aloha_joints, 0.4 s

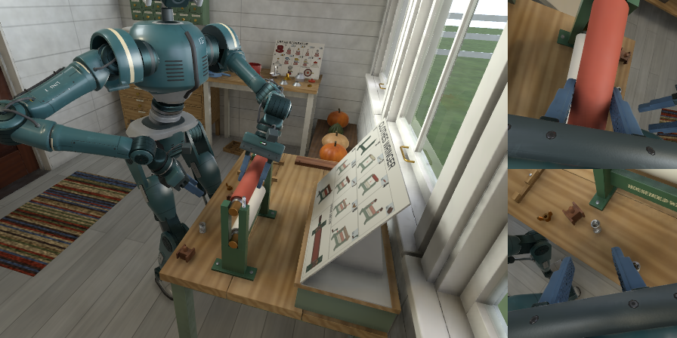R joints 24 73 -56 127 -105 38 -25, 343 -179 834, 24 60 -76, 92 -38 -1, 51. L joints 64 -3 -57 63 -114 80 -9, 526 -135 924, 2 -50 -87, -89 -41 21, 44. Torso joints 393. Base. Camera 948 -650 1360, -54 67 -51, 76 64 4
[1.113, -0.060, -0.993, 1.093, -1.983, 1.391, -0.158, 0.40, 0.416, 1.276, -0.978, 2.212, -1.828, 0.666, -0.440, 0.46, 0.393, 0.000, 0.000, 0.000]

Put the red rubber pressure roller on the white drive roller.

[1.035, -0.066, -1.022, 1.029, -2.014, 1.297, -0.231, 0.31, 0.416, 1.276, -0.978, 2.213, -1.829, 0.666, -0.439, 0.46, 0.393, 0.000, 0.000, 0.000]
